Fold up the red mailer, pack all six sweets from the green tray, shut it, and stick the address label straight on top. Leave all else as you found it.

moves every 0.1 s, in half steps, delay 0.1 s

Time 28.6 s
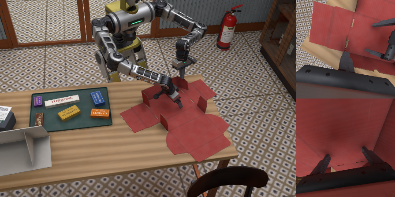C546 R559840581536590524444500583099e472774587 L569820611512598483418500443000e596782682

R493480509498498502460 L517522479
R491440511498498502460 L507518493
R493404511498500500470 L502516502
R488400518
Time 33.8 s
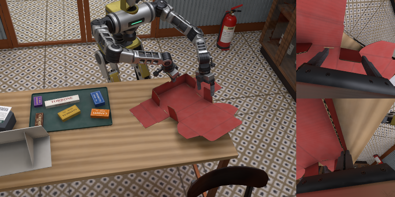C546 R557826611530593523442499581002e471760586 L603827591518595474554469422101e590787676

L470478545531498522489
L470486543531500522500
L471494540527502520482
L475506536518500514500
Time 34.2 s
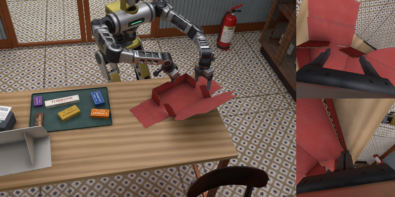C546 R557826611531593523442499581002e471760586 L597820599506600492557490418090e589782673

L480516529509500505487
L483520527
L487520522505500503497
L490528516
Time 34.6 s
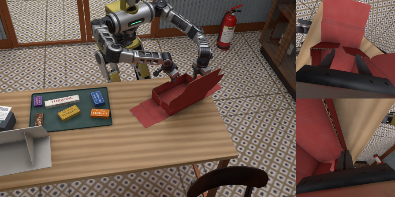C546 R557826611531593523442499581002e471760586 L593821605501600499557498418062e591785675

L493534511
L497530505502500502500e503508508
L500524502
hold
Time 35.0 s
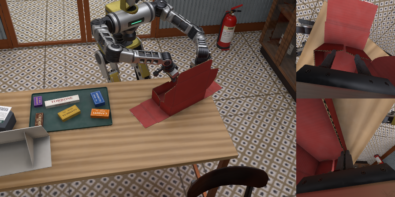C546 R557826611531593522442500582002e471760586 L591823607501600499557498418058e592786678

hold
R503506495500498500522 L500524502504500501511
R504496497500496502500 L499524504504500501519
R502456498
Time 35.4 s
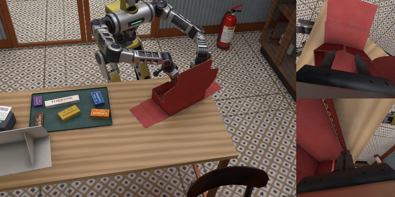C546 R557826611531593522442500581020e471760586 L591823607501600499557498418061e592786678

R497420490498496500500 L495534509
R475430467496478501500
R456462446494456503500
R443486427492442503500
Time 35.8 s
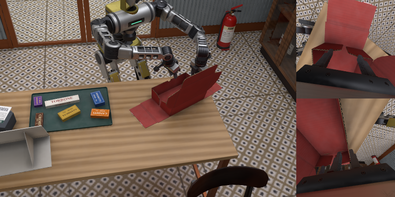C546 R556815609530593522438501579024e468755586 L591822607501600499557498418076e592785677

R436498420490438501476
R434504418490438501500
R434504418490438503500
R434502416488436504500
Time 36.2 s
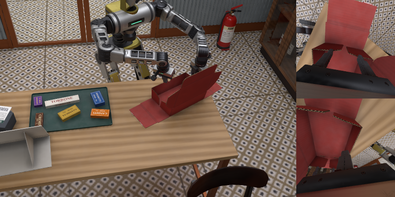C546 R541812592516595526409504541000e460758583 L591822607501600499557499418076e592785677

R434502414488436504500e481498497
R434504414490436503500e484494498
R436504416490436503500
R436504414488436502500
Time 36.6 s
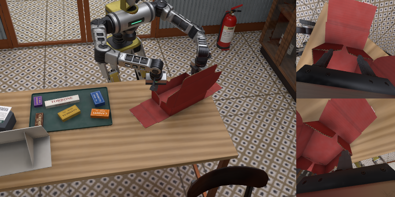C546 R526812574502597524400504494000e456758583 L591822607501600499557499418076e592785677

R436502414488438502500
R436506416490438503500
R441514421490440503500
R448540432492454503500
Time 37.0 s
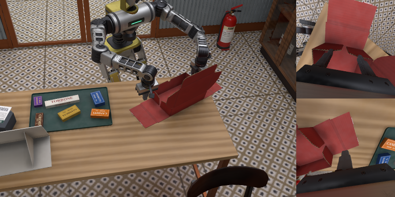C546 R511813555492599514414500449000e453758582 L591822607501600499557499418076e592785677

R458564447494472501500
R469586464496486501500
R477590477
R488560489
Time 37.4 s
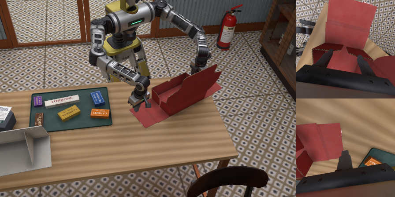C546 R501825544488599508428497430000e450764581 L591822607501600500557499418076e592785677

hold
R502502500
hold
hold
